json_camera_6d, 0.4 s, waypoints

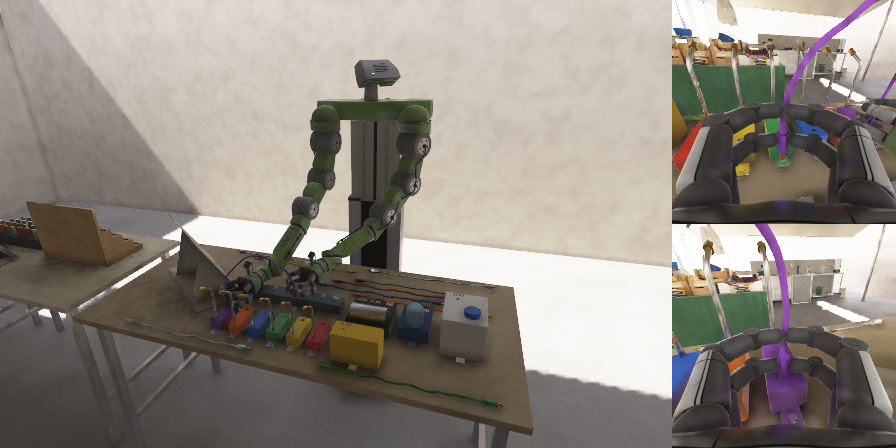R -391 267 1364, -54 36 -76, -84 -17 52, 0, tips 18 -7 129, 18 8 130, -18 11 129, -18 -12 129. L -154 230 1337, -55 37 -75, -84 -19 51, 0, tips 19 7 129, 18 -8 131, -18 -13 130, -18 12 129. Base. Camera 827, -3 -93 -38
{"right": {"position": [-0.391, 0.267, 1.364], "rotation": [-0.060, -0.918, -0.393, -0.837, -0.169, 0.521], "gripper": 0.000, "thumb": [0.018, -0.007, 0.129], "index": [0.018, 0.008, 0.130], "middle": [-0.018, 0.011, 0.129], "ring": [-0.018, -0.012, 0.129]}, "left": {"position": [-0.154, 0.230, 1.337], "rotation": [-0.046, -0.907, -0.419, -0.835, -0.195, 0.514], "gripper": 0.000, "thumb": [0.019, 0.007, 0.129], "index": [0.018, -0.008, 0.131], "middle": [-0.018, -0.013, 0.130], "ring": [-0.018, 0.012, 0.129]}, "base": [0.000, 0.000, 0.000]}

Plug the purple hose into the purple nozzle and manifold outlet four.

{"right": {"position": [-0.388, 0.287, 1.378], "rotation": [-0.069, -0.908, -0.414, -0.839, -0.171, 0.516], "gripper": 0.000, "thumb": [0.018, 0.009, 0.116], "index": [0.018, -0.019, 0.107], "middle": [-0.018, -0.014, 0.110], "ring": [-0.018, 0.014, 0.110]}, "left": {"position": [-0.156, 0.233, 1.336], "rotation": [-0.049, -0.905, -0.422, -0.835, -0.194, 0.514], "gripper": 0.000, "thumb": [0.018, -0.010, 0.115], "index": [0.018, 0.020, 0.108], "middle": [-0.018, 0.014, 0.110], "ring": [-0.018, -0.014, 0.110]}, "base": [0.000, 0.000, 0.001]}
